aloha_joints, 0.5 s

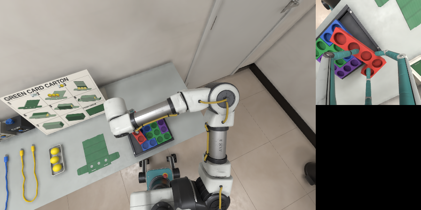R joints 138 9 -93 116 119 -79 65, 448 131 899, 1 0 -100, 78 62 1, 62, tips 0 -40 198, 23 16 197, -39 22 199. Torso joints 155. Base. Camera 275 -9 1639, 36 -4 -93, -11 -99 0
[2.410, 0.162, -1.623, 2.028, 2.083, -1.376, 1.131, 0.36, 0.000, -0.040, 0.198, 0.023, 0.016, 0.197, -0.039, 0.022, 0.199, 0.155, 0.000, 0.000, 0.000]

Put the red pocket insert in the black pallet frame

[2.468, 0.137, -1.651, 2.103, 2.117, -1.286, 1.503, 0.27, 0.000, 0.002, 0.186, -0.015, -0.006, 0.180, 0.015, -0.018, 0.174, 0.155, 0.000, 0.000, 0.000]
